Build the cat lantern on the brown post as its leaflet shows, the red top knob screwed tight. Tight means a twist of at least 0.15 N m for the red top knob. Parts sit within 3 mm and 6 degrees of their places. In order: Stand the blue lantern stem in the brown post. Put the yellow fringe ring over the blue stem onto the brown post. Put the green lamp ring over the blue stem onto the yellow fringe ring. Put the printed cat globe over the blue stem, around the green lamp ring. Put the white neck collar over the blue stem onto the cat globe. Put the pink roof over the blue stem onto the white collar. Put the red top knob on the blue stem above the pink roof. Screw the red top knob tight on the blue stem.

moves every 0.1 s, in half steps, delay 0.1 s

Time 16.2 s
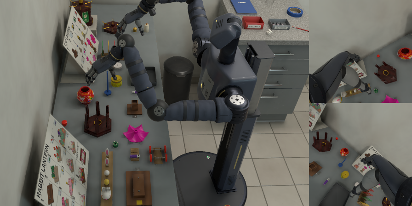C543 R486773669500600500402500479096t515488623i521606624m504606625r487607622l472604602e566746728 L457775578500600500598500521096t515512623i521394624m504394625r487393622l472396602e520780536

hold
B500500502
B500500507
B500500515
B500500523
R499500496 L501500496 B500500530
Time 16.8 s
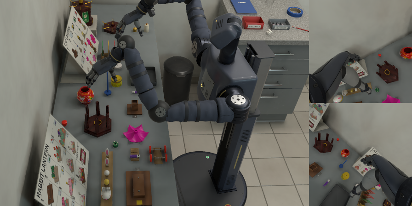C543 R484773665500600500403500477096t515488623i521606624m504606625r487607622l472604602e563746727 L458775573500600500597500524096t515512623i521394624m504394625r487393622l472396602e522780535

B500500536
B500500542
L500500498 B500500549
B500500555
B500500560
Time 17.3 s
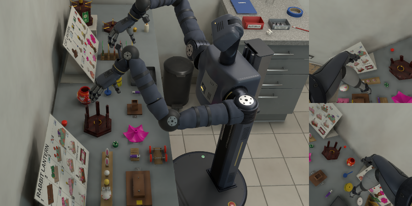C543 R475773645500600500408500462096t515488623i521606624m504606625r487607622l472604602e545745719 L465775550500600500592500538096t515512623i521394624m504394625r487393622l472396602e532780523

B500500564
R500498498 B500500569
L502498499 B500500573
B500500577
B500500580
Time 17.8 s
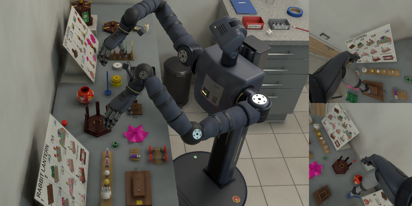C543 R468773609500600500421500439096t515488623i521606624m504606625r487607622l472604602e518745699 L483775515500600500579500561096t515512623i521394624m504394625r487393622l472396602e554780506

R500500498 L500500498 B500500582
B500500583
B500500583
B500500584
B500500584
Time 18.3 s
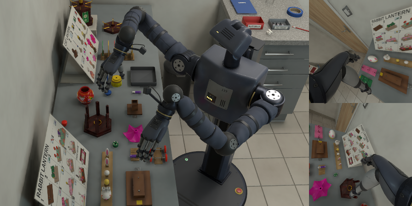C543 R473773565500600500443500418096t515488623i521606624m504606625r487607622l472604602e493745667 L515775480500600500557500582096t515512623i521394624m504394625r487393622l472396602e586780494

B500500583
B500500581
B500500578
B500500575
B500500572
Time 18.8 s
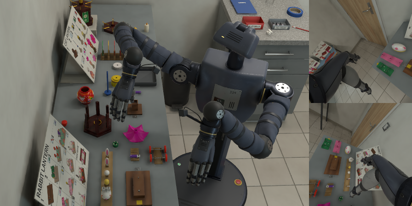C543 R490773526500600500471500404096t515488623i521606624m504606625r487607622l472604602e478745628 L557775457500600500529500596096t515512623i521394624m504394625r487393622l472396602e620780492

B500500568
B500500563
L500500502 B500500558
B500500552
R499500504 B500500546
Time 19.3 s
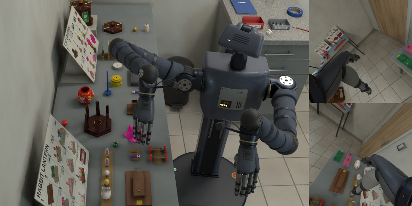C543 R512773499500600500494500400096t515488623i521606624m504606625r487607622l472604602e475745595 L593775449500600500505500600096t515512623i521394624m504394625r487393622l472396602e646780499

L498498501 B500500540
B500500533
B500500526
B500500519
B500500512
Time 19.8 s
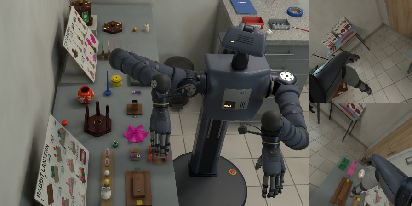C543 R526773488500600500507500400096t515488623i521606624m504606625r487607622l472604602e477745577 L612775449500600500492500600096t515512623i521394624m504394625r487393622l472396602e660780505

R498498501 L498500501
hold
R498500501
hold
hold
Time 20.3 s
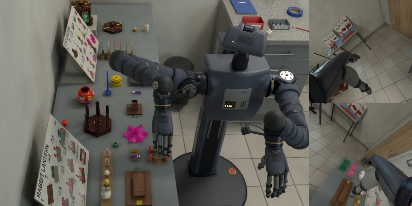C543 R527773487500600500509500400096t515488623i521606624m504606625r487607622l472604602e478746574 L614775449500600500491500600096t515512623i521394624m504394625r487393622l472396602e662780506

hold
B503500500
B511500498
B522500496
B534500494
B544500493
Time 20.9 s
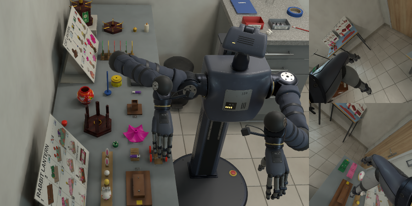C543 R527772484500600499508499400096t515488623i521606624m504606625r487607622l472604602e478746570 L614774445500600500492500600096t515512623i521394624m504394625r487393622l472396602e662780501

B552500491
B559499490
B563499488
B565499489
B565499490
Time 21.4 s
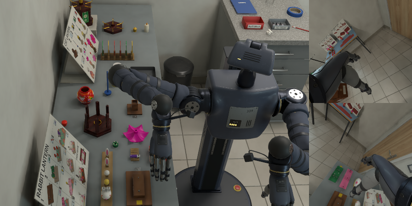C543 R525773457500600500505500400096t515488623i521606624m504606625r487607622l472604602e479746546 L610775415500600500495500600096t515512623i521394624m504394625r487393622l472396602e661780470

B563499490
B559500491
B552500493
B543500492
B533500493
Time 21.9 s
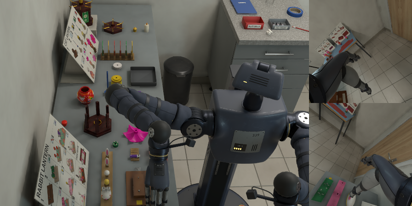C543 R522773427500600500501500400096t515488623i521606624m504606625r487607622l472604602e479746517 L606775382500600500499500600096t515512623i521394624m504394625r487393622l472396602e658780436

B522500496
B510500498
B502500497
B499500491
B499500481
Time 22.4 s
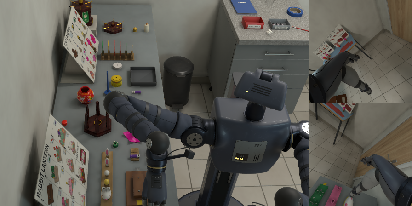C543 R520773418500600500500500400096t515488623i521606624m504606625r487607622l472604602e479746509 L603775372500600500500500600096t515512623i521394624m504394625r487393622l472396602e657780425

B500500472
R496502499 L496502499 B500500465
B500500457
B500500450
R499498504 L500498502 B500500443
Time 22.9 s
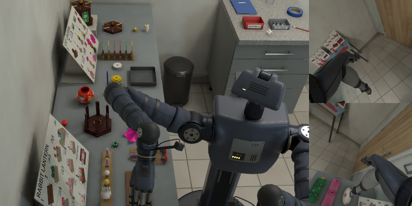C543 R509773429500600500489500401096t515488623i521606624m504606625r487607622l472604602e478746524 L586775374500600500511500599096t515512623i521394624m504394625r487393622l472396602e645780421

L498498501 B500500438
B500500432
R500500502 B500500428
L500500500 B500500424
B500500421
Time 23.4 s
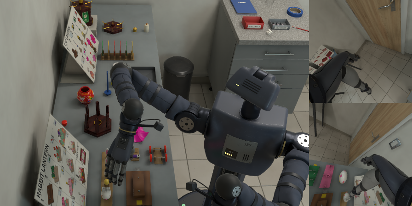C543 R489773457500600500465500406096t515488623i521606624m504606625r487607622l472604602e482746557 L551775385500600500535500594096t515512623i521394624m504394625r487393622l472396602e619779416

B500500419
B500500418
B500500417
L501498502 B500500418
B500500419
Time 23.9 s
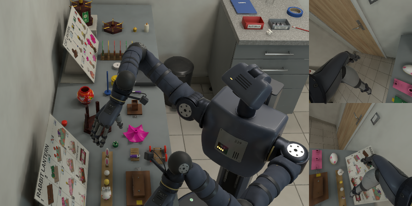C543 R473773502500600500436500423096t515488623i521606624m504606625r487607622l472604602e502746601 L507775413500600500564500577096t515512623i521394624m504394625r487393622l472396602e579779421

B500500422
B500500425
L500500498 B500500429
B500500434
L502500499 B500500440
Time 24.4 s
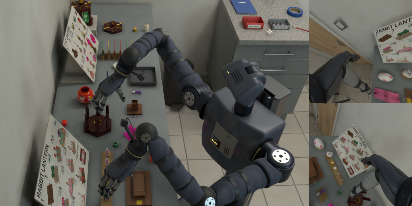C543 R472773539500600500418500442096t515488623i521606624m504606625r487607622l472604602e523746624 L482775444500600500582500558096t515512623i521394624m504394625r487393622l472396602e556779431

B500500446
B500500453
L501500496 B500500461
R501500496 B500500468
B500500476
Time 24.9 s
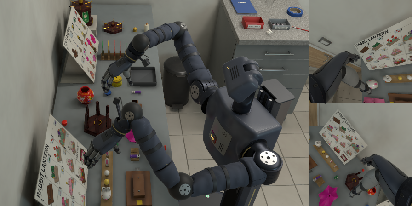C543 R478773566500600500409500459096t515488623i521606624m504606625r487607622l472604602e544746640 L469775470500600500591500541096t515512623i521394624m504394625r487393622l472396602e539779443

B500500485
R499498498 L501500496 B500500493
hold
hold
R500500498
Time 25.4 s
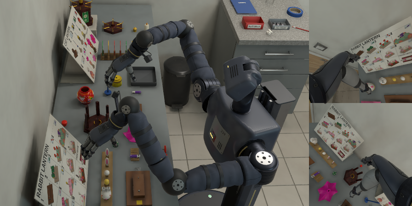C543 R480773572500600500407500464096t515488623i521606624m504606625r487607622l472604602e550746643 L467775477500600500593500536096t515512623i521394624m504394625r487393622l472396602e535780447

hold
hold
hold
Ri498500500m500487500r500495501
Ri496500500m500461491r500472499l501485506
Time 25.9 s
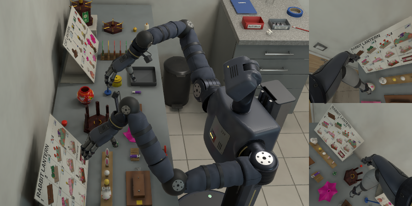C543 R480773572500600500407500464096t515488623i521606624m504606625r487607622l472604602e550746643 L467775477500600500593500536096t515512623i521394624m504394625r487393622l472396602e535780447

Ri495500500m501444468r501440477l505454502
Rm502455454r502442452l507437477
Ri498500500m502478461r505468448l506454454
Rm501495480r502494469l504483458
Rr500500490l501499481
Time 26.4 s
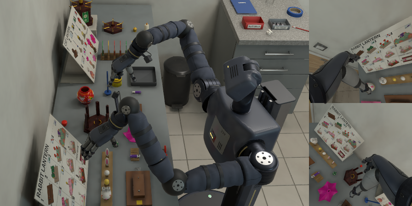C543 R480773572500600500407500464071t515488623i516605624m506544578r490540572l478537572e550746643 L467775477500600500593500536096t515512623i521394624m504394625r487393622l472396602e535780447

Rm500500498r500500498l500502495
R500508508500502500500t500506501i500494501r500500498l501501497 L513500499
R500526531500510500500t500512501i500489501 L540498498e513492458
R503538544500514500500t500513501i500487501r500500499 L557498496e520472429
R503534538500512500500t500513500i500486500 L555498495e523470434
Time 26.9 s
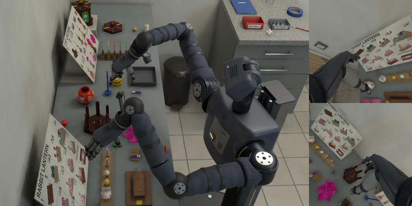C543 R480777576500600500405500469058t515497624i515596625m506544574r490540566l479539560e550750645 L472775477500600500593500536096t515512623i521394624m504394625r487393622l472396602e536779443

R503528530500510500500t500512500i500487500e484578513 L545500495e520476454
R500526523502510500500t500513500i500487500e482570506 L536502495e518480461
R498524522502508500500t500513500i500487500e511522507 L534500494e517480465
R501526527502508499500t500511500i500490500 L536500495e516482469
R505530538502512500500t500508500i500495500 L534498486e519480468
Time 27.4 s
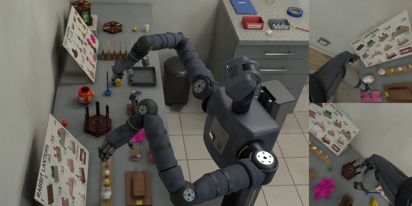C543 R479784584500600500403500477028t515516624i515575625m506544574r490540566l479539559e548767648 L483775476500600500593500536096t515512623i521394624m504394625r487393622l472396602e541773430

R506550557500520500500t500500499i500497500 L519498466e525482459
R504568575500526500500t501510498i501486497m500500498r500500498l500500499 L491500454e526474461
R502576581500528500500t500499500i499500500m500500501r500500501l500499500 L450500462e520460478
R502576583500528500500t501511498i501491498m500500499r500500499l500500499 L424500473e503464505
R501576585500528500500t499498501i499506501m500500501r500500501l500500501 L430498482e491480518
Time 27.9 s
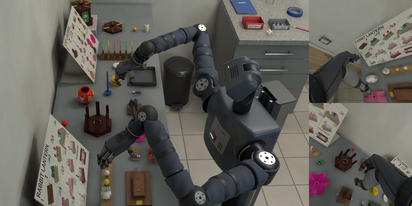C543 R480800601500600500400500498016t516524624i516567624m506543574r490540565l479539559e568755650 L480775467500600500593500536096t515512623i521394624m504394625r487393622l472396602e547766421

R502576583500528500500 L451500492e489490520
R503576579500526500500 L476500496
R503576577502526500500
R504578575502528500500t500499500
R502582573502528500500
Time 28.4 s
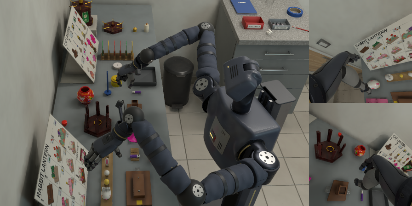C543 R481822623500600500403500523019t515523624i515571625m506543574r490540566l479539560e576751649 L471775465500600500593500536096t515512623i521394624m504394625r487393622l472396602e546763424

R501586570502528500500
R500586566500526500500
R501580562500526500500
R501570554502522500500
R502554542502518500500
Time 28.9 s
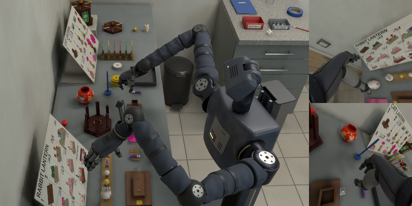C543 R481844642500600499412501547019t515523624i515571625m506543574r490540566l479539560e571756651 L471775466500600500593500536096t515512623i521394624m504394625r487393622l472396602e546763424

R501536527502512500500
R501516513
hold
hold
hold
hold
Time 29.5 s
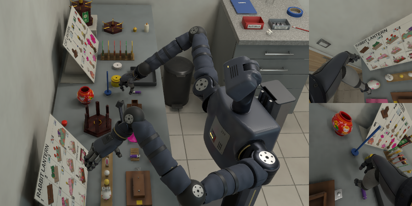C543 R481851647500600500415500553019t515523624i515571625m506543574r490540566l479539560e568759651 L471775465500600500593500536096t515512623i521394624m504394625r487393622l472396602e546763424

R488498505493504504500
R477496511485506509500
R469496517481508512500
R462496519478510515500
R460494521477510517500
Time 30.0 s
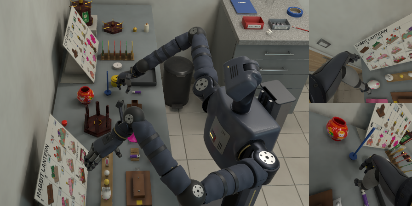C543 R476850649493599489418500557019t515523624i515571625m506543574r490540566l479539560e567760651 L471775465500600500593500536096t515512623i521394624m504394625r487393622l472396602e546763424

R460494521477510519500
R460494521477512519500
R459494516477510519500
R455496505482508516500
R452496494489506512500
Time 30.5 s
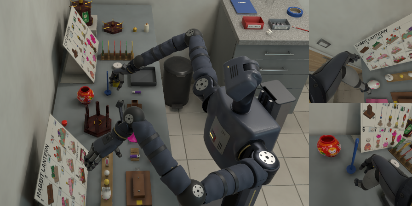C543 R464849653475592470423501564019t515523624i515571625m506543574r490540566l479539560e564763652 L471775466500600500593500536096t515512623i521394624m504394625r487393622l472396602e546763424

R458498485495504505500
R471498484
R486498490
hold
R500500500
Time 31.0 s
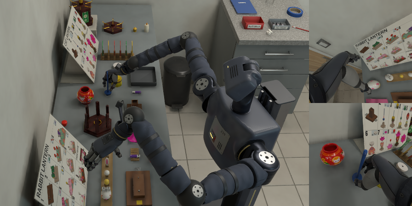C543 R455848650471590467425501566019t515523624i515571625m506543574r490540566l479539560e559767651 L471775465500600500593500536096t515512623i521394624m504394625r487393622l472396602e546763424

hold
hold
hold
R502500499t500505500i500497500
hold
R502500499i500496500
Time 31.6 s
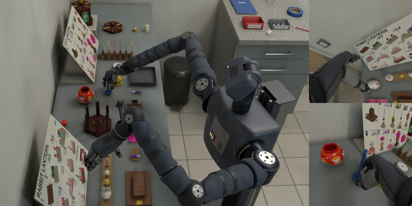C543 R455848650471590467425500566016t515525624i515569625m506543574r490540566l479539560e558767651 L471775465500600500593500536096t515512623i521394624m504394625r487393622l472396602e546763424

Rt500504500i500496500
Rt500504500
Ri500496500
Rt500503500i500496500
Rt500503500i500496500
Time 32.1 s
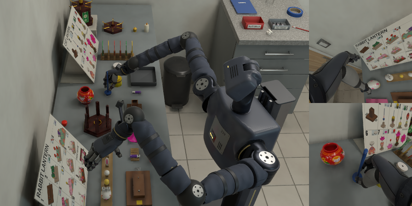C543 R456848650471590467425500566008t515531624i515564625m506543574r490540566l479539560e559767651 L471775466500600500593500536096t515512623i521394624m504394625r487393622l472396602e546763424

Rt500504500i500496500
Rt500504500i500496500
Rt500504500i501496500
Rt500504500i501496500
Rt499504500i500496500
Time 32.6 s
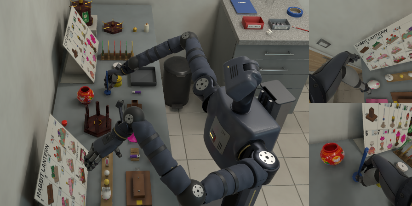C543 R456848650471590467425500566000t515536624i516558625m506543574r490540566l479539560e559767651 L471775466500600500593500536096t515512623i521394624m504394625r487393622l472396602e546763424

Rt499500500i500498500
Rt500504498i500496498m500500499r500500499l500500499
Rm500500497r500500497l500500497
Rt501506499i501495499
Rm500500497r500500497l501500497
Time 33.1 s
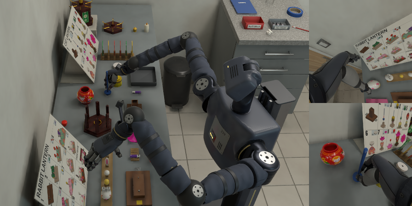C543 R456848650471590467425500566000t515537624i516557625m506544572r490540564l478539558e559767651 L471775466500600500593500536096t515512623i521394624m504394625r487393622l472396602e546763424

Rm500500497r500501498l501501498
R502496500
R504480499500496502500
R508464494500490502500
R518464488500482500500e522484502
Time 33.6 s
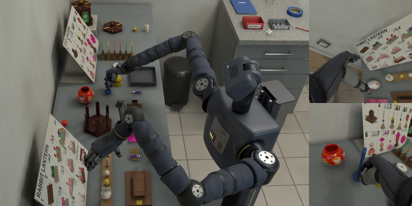C543 R456846650471590466424500565000t515538625i516557626m506544569r490541562l479540556e560766651 L471775466500600500593500536096t515512623i521394624m504394625r487393622l472396602e546763424

R527472482500474498500
R532478479500468500500
R534482480500464500500
R535484478500462500500
R536484474500462500500
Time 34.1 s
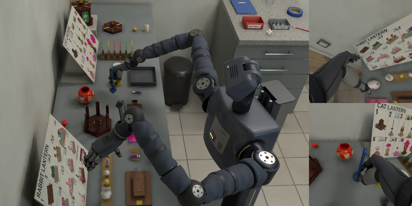C543 R464839645482590460409500542000t515538625i516557626m506544569r490541562l479540556e568764652 L471775465500600500593500536096t515512623i521394624m504394625r487393622l472396602e546763424

R536482474500462500500
R535482476500462500500
R535482478500464500500
R535484476500464500500
R537484476498462500500
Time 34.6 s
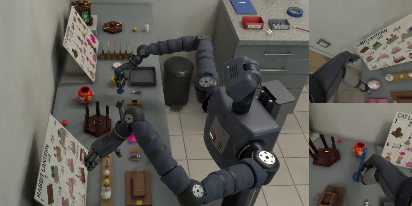C543 R474834638496590457400500509000t515538625i516557626m506544569r490541562l479540556e577771653 L471775466500600500593500536096t515512623i521394624m504394625r487393622l472396602e546763424

R535482478498462500500
R535482478500464500500
R535484476500464500500
R533484477500466500500
R528486480500470500500
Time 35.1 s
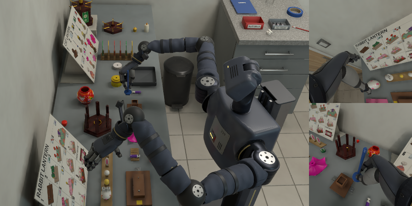C543 R485830631511590458403499474000t515538625i516557626m506544569r490541562l479540556e580774653 L471775466500600500593500536096t515512623i521394624m504394625r487393622l472396602e546763424

R523488483500476500500
R518492488499482498500
R510496494
R502498499500498500500
hold
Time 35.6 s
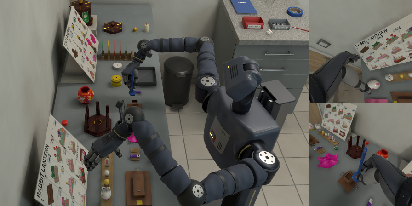C543 R490828628518590460409500459000t515538625i516557626m506544569r490541562l479540556e580775653 L471775466500600500593500536096t515512623i521394624m504394625r487393622l472396602e546763424

R500500500500500500500
hold
hold
hold
R513506474498500500500
R522514454
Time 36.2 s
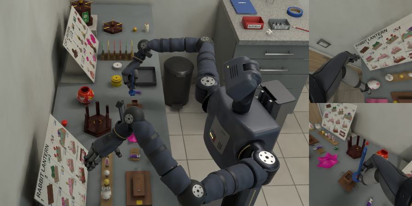C543 R489828628518590460409500459000t515538625i516557626m506544569r490541562l479540556e580775653 L471775466500600500593500536096t515512623i521394624m504394625r487393622l472396602e546763424

R521520458498500501500
R513524472498498501500
R505520487498490500500
R499514498500484500500
R498510501500494500500
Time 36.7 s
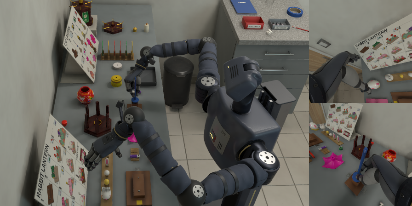C543 R494833620519589459410499456000t515538625i516557626m506544569r490541562l479540556e582775653 L471775465500600500593500536096t515512623i521394624m504394625r487393622l472396602e546763424

R502506500500508500500
R504502499500520500500
R504504501500526500500
R502506500
R500506500500500500500
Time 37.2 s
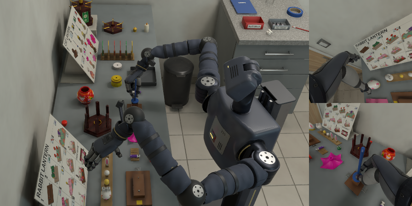C543 R494835620515589457407499464000t515537625i516556626m506544569r490541562l479540556e584774653 L471775465500600500593500536096t515512623i521394624m504394625r487393622l472396602e546763424

R498506500500490500500
R498506500500486500500
hold
hold
hold
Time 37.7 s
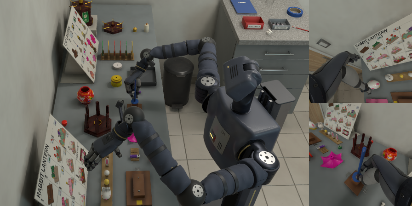C543 R493836620518589458409499459000t515537625i516556626m506544569r490541562l479540556e582775653 L471775466500600500593500536096t515512623i521394624m504394625r487393622l472396602e546763424

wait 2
Rt501502499i500498499
Rt500501500i500501500
R500502500t500498500i500501500
Rt500497500i500503500
Rt500496500i500504500
Rt500493500i499507500m500500501r500500501l500500501
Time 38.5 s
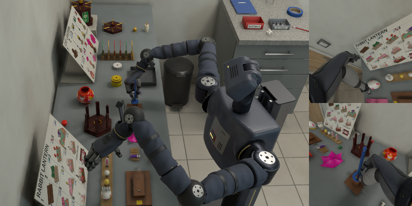C543 R493836620518589458409499459000t515536625i516558626m506544569r490541562l479540556e582775653 L471775465500600500593500536096t515512623i521394624m504394625r487393622l472396602e546763424

Rt500487500i499512500m500500502r500500502l500500502
Rm500499503
Rm500499503r500500502l500500502
Rt500498500m500500502r499500502
Rm500501502
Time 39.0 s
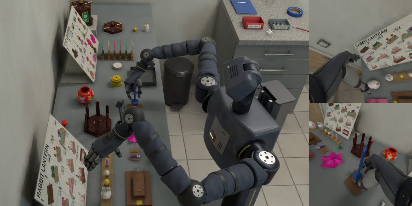C543 R493836620518589458409499459019t515522625i515571626m506543572r491541564l479540558e582775653 L471775465500600500593500536096t515512623i521394624m504394625r487393622l472396602e546763424

Rr500500502l500499501
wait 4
R500498502
hold
R499498506
R498496510
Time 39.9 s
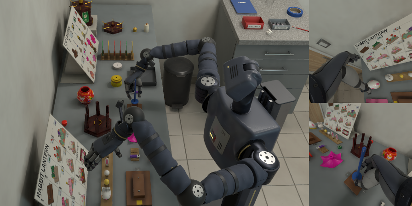C543 R493836620518589458409499459021t515522625i515572626m506544574r490541566l479539559e582775653 L471775466500600500593500536096t515512623i521394624m504394625r487393622l472396602e546763424

R492490516
R486484530
R480482545500504500500
R473480559500512500500
R472486561500520500500
